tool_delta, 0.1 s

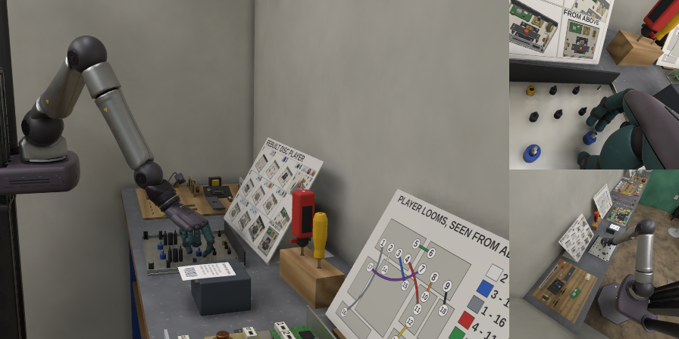R -147 527 1430, 10 99 6, 90 -6 -44, 35, tips 15 22 124, 24 72 125, 6 72 125, -10 41 64, -22 40 57. Base. Camera 1368, 0 21 98, 100 -1 0

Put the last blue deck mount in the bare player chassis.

R500500498500500500501t500499500i500500500m500500500r500500502l500500501 B500500500
